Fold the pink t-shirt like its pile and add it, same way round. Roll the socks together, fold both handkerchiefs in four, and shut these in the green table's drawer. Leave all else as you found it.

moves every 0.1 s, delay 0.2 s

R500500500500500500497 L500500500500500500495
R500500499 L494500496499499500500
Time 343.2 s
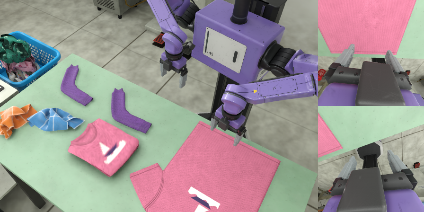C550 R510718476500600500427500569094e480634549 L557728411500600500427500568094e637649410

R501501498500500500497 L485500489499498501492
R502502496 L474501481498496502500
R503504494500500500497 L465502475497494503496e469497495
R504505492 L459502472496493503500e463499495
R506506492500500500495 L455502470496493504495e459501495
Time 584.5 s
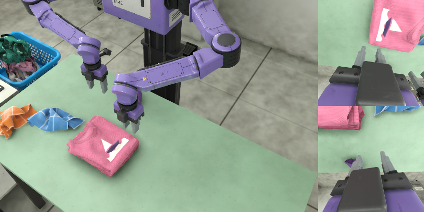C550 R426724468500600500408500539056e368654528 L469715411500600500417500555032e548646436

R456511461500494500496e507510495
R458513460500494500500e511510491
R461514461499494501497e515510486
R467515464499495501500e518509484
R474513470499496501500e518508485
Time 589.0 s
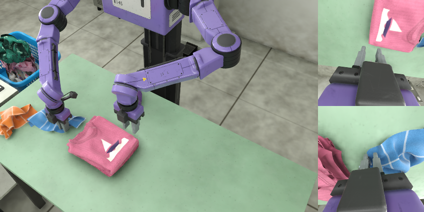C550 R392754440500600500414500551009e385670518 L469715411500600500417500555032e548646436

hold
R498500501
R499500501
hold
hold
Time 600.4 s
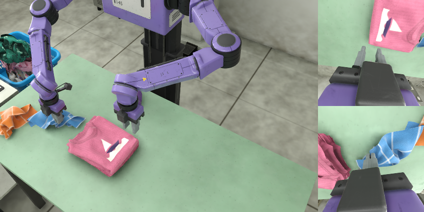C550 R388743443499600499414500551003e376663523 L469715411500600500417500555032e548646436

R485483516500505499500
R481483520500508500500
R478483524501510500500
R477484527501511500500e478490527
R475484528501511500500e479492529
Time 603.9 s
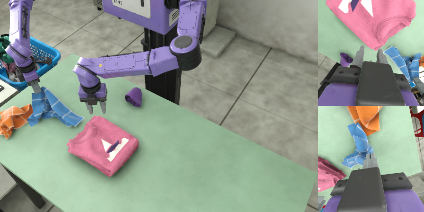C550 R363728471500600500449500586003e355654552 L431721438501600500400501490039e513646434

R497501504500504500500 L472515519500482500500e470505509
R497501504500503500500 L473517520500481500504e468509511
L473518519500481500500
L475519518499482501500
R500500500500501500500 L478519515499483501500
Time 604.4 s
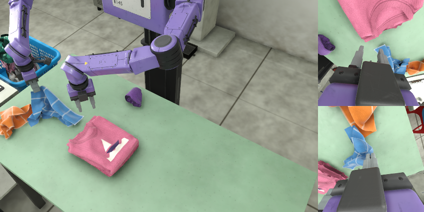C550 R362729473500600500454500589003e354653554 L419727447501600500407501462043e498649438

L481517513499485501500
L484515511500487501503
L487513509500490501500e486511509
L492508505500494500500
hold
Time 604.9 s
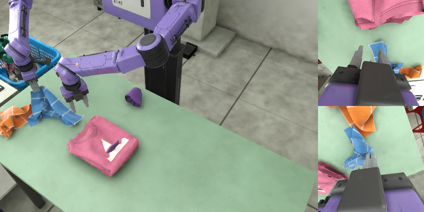C550 R361729473500600500455500589003e354653554 L410735453500600500419500442046e489652444

hold
hold
L500504502500502501500
L499508505500505501500
L498513508500507500500
L497515509500508500500
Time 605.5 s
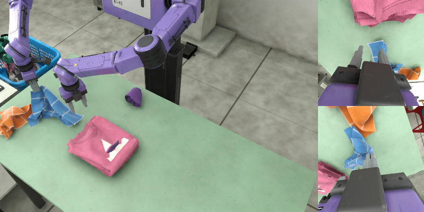C550 R361729473500600500455500589003e354653554 L409737453500600500419500441046e488654444

L497517509500509500500
L497517508500509500500
L498517506500507500500
L499516504500504500500e499511505
L500515503e498513505
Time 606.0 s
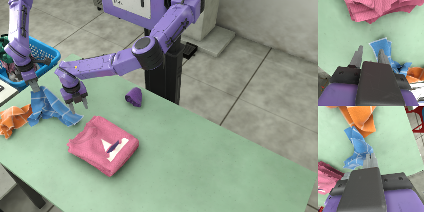C550 R361729473500600500455500589003e354653554 L408744457500600500412500452046e485658447

L500515502500501500500
L500515500
L500514500
L500512500
L500509500
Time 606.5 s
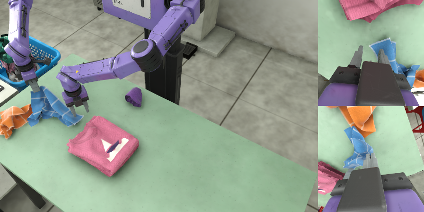C550 R361729473500600500455500589003e354653554 L408751458501600500411501455046e484663450

L500506500
hold
hold
hold
hold
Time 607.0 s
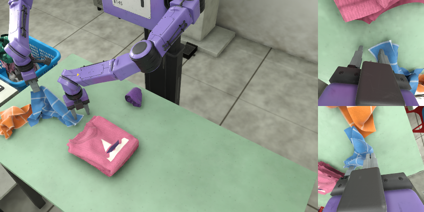C550 R361729473500600500455500589003e354653554 L407754458500600500411500455046e483664451

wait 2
L500500500499500502500
L500501500498500504500
L501501500497500505500
L501501501498500505493
L500501500
L499501500499500501494
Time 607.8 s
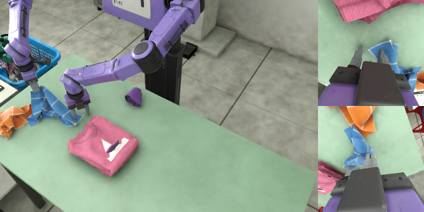C550 R361729473500600500455500589003e354653554 L408754458495600497411494455039e485663449

L498501499
L497501499500500500494
L496501498
L495501498500500500492
L495501497
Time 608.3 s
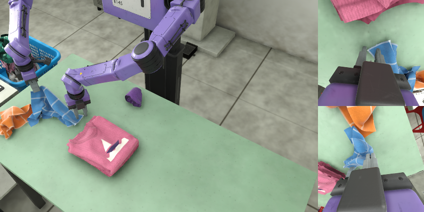C550 R361729473500600500455500589003e354653554 L407755458494600497411493455027e485663449

L494501497500500500494
L494501497
L494501497500500501495
R500500500 L495501497
L496501497500500500497
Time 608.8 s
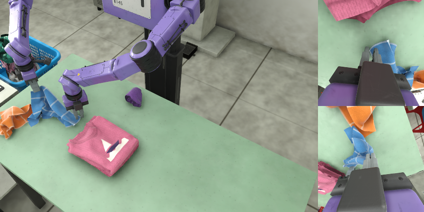C550 R362729473500600500455500589003e354653554 L404755457494600497411493455008e483664451

L497501498
L498501499500500500504
hold
hold
hold
hold
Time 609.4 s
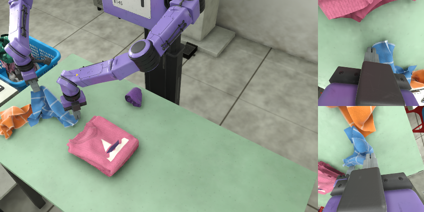C550 R362729473500600500455500589003e354653554 L403755456494600496411493455002e482664452

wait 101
R500499501500501500500 L501497500e503501498
R500498503500502500500 L501492501e504499496
R499496505500503500500 L501486501
R499494506500503500500 L501481502
R500493507500504500500 L502478502
R500493507500505500500 L503477503
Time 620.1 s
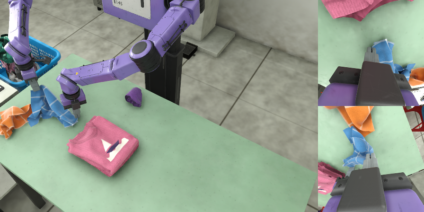C550 R361727474500600500458500591003e354653556 L403751456494600496411493455002e483662450

R499493508500505500500 L503474502500501499500
R499492508501505500500 L503472501501502499500e506486492
R499492508501505500500 L503468501501504498500e505486493
R500492508500505500500 L504466501501505497500e504485494
R500493507500504500500 L504465500501507497500
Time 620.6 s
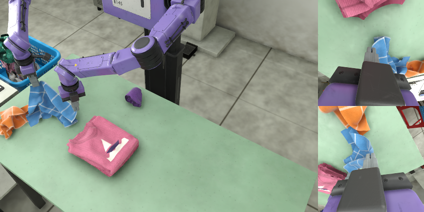C550 R361724478500600500465500594003e352650559 L404739457495600497410494457002e486655446

R499494507500504500500 L504466501502507496500
R499495506500503500500 L504469500502507496500
R500496504500503500500 L504474500501506497500
R500498503 L503484499e501494498
hold
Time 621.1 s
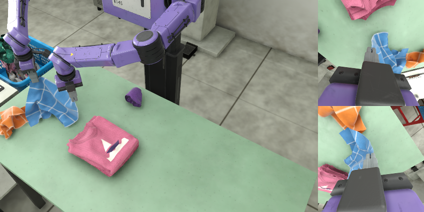C550 R361721481500600500470500595003e352649562 L406724457499600499406499467002e487647444

hold
hold
L500500501
hold
hold
L500500500
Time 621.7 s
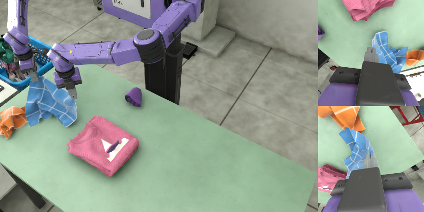C550 R361721481500600500471500596003e352649563 L406722457500600499405500468002e487647444

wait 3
R502493502500501500500 L502492501500501500500
R503485504500502500500 L503484502
R505477507500503500500e498493510 L505476503500502500500
R506473510500504500500 L507472505500503499500
R508469512500504500500e499495508 L509468506500503499500e509484495
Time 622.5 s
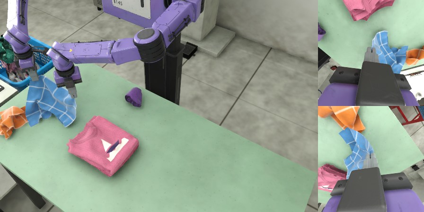C550 R361718482500600500472500596003e351647564 L407719457500600499405499468002e488644443

R509467513500504500500e498487513 L510466507500503500500e509481495
R510467515501504500500e498485514 L511465508500503500500e511480495
R510466516501504500500e499484514 L512465509e510481496
R511468517501503500500 L513466510501502499500
R511470517500503500500 L513469510
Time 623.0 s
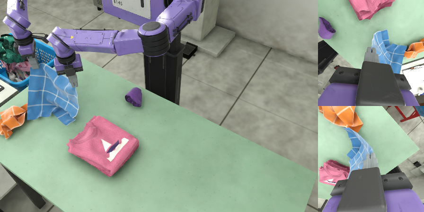C550 R365704487500600499478500598003e351642571 L411704460500600499404499473002e493635441

R512473518501502500500 L514472511
R513474519501502499500 L516474513
R515474521502501499500 L518474516501500499500e513474500
R517474522503502498500 L521474518502500498500e513467503
R519475523504502498500 L522475520503500498500e513460507
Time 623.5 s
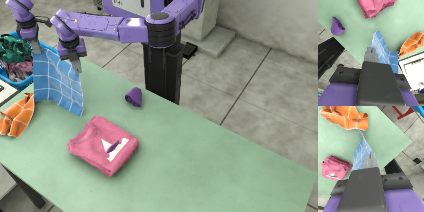C550 R370691495500600500482500598003e351637578 L417691465500600500403500474002e498626440

R520477524504501498500 L523476521504500498500e514459510
R520479523504501498500 L522478520504500497500e514462511
R519480522503501498500 L521481519504500497500e513467511
R517483519503501498500 L519484517e511471511
R513487516503500498500 L516487514502500498500e510476511
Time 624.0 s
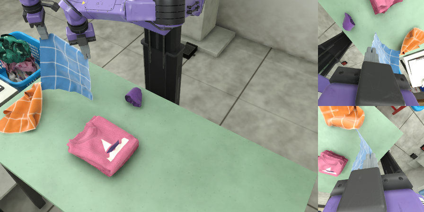C550 R379680506502600504484496599003e352633583 L427680474503600504403504474002e504609443

R508493510 L510492508e506485508
L504497503501500499500e503493504
L501500500
hold
R500500500
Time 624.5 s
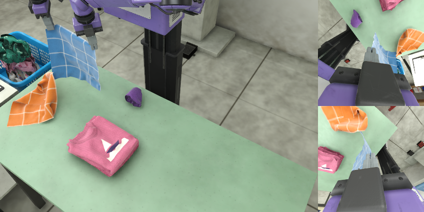C550 R383676511504600507484494599003e352632585 L433676479505600506404506474002e507602446

hold
hold
hold
hold
hold
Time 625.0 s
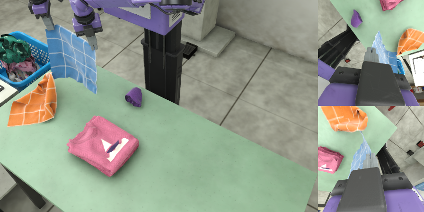C550 R383676511504600507484494599003e352632585 L433676479505600507403506475002e507602446

hold
hold
hold
hold
hold
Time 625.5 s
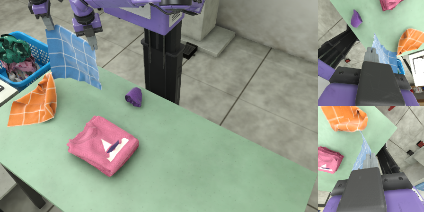C550 R383676511504600507484494599003e352632585 L433676479505600507403506475002e507602446

hold
hold
hold
hold
hold
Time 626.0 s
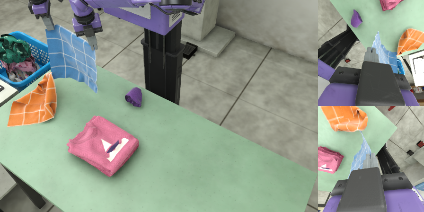C550 R383676511504600507484494599003e352632585 L433676479505600507403506475002e507602446

hold
hold
hold
hold
hold
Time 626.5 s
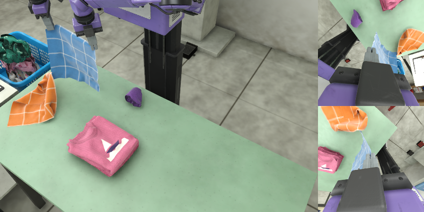C550 R383676511504600507484494599003e352632585 L433676479505600507403506475002e507602446

hold
hold
hold
hold
hold
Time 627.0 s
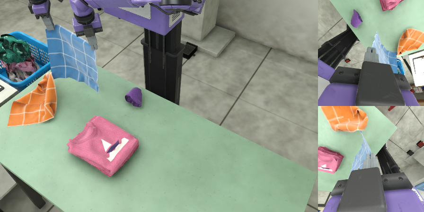C550 R383676511504600507484494599003e352632585 L433676479505600507403506475002e507602446

R492500494 L493500493
R484500488 L485500487499500500500
R475501481499500501500 L477501480498500500500
R471502479 L474502477497500501500e483508501
R468503478498500502500e498505489 L472503475497500501500
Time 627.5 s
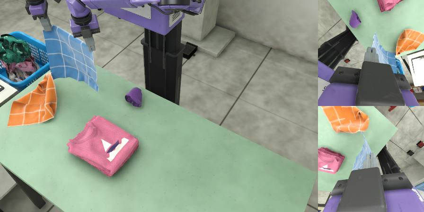C550 R379676507504600507484494599003e352631583 L428676475505600506403506475002e504603447

R468503477 L471503475497500501500
R468504477498500502500 L471504475497500502500
R469504478498500502500 L472505475
R470505480497500502500 L474506477497500502500e482512503
R473505482497500502500 L476506479497500502495e483513502
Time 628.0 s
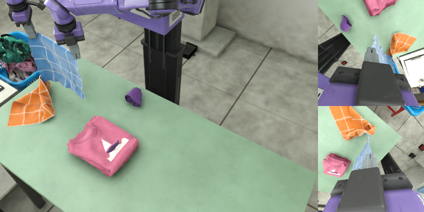C550 R365678497502600505485496599003e351633577 L415678464503600502403503474002e495607448

R477506485497500502500 L480506483
R482506488497500502500 L485506485
R489507493497500502500 L491507491499500502500
R494509498497500502500 L497509495
R499512502497500501500 L501513501500500502500
